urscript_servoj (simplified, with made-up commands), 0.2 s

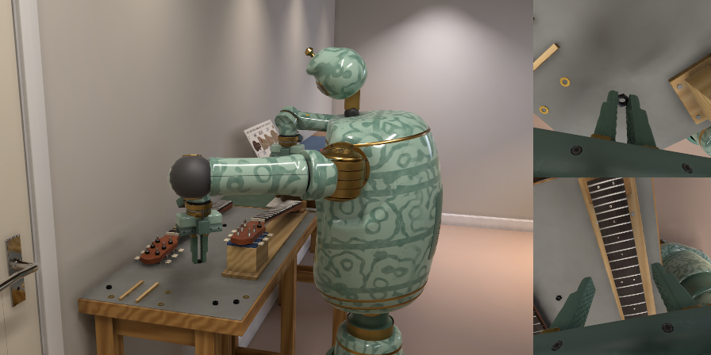R joints 113 96 -99 119 -129 119 -106, 339 -470 162, 0 0 -100, -100 1 0, 70. L joints 101 33 -106 110 114 -91 53, 439 125 73, 1 0 -100, -77 -63 -1, 12. Torso joints 324. Base. Camera -90 1447 606, 25 -94 -22, -97 -26 1
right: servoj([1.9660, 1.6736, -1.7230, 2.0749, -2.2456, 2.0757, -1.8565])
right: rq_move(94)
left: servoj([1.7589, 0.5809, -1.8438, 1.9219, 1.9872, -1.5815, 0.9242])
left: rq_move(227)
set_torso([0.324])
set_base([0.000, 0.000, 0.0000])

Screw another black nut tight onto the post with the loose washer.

left: servoj([1.8981, 0.4523, -1.8792, 1.9351, 2.1111, -1.5481, 1.4468])
left: rq_move(255)
set_base([0.000, 0.000, 0.0002])
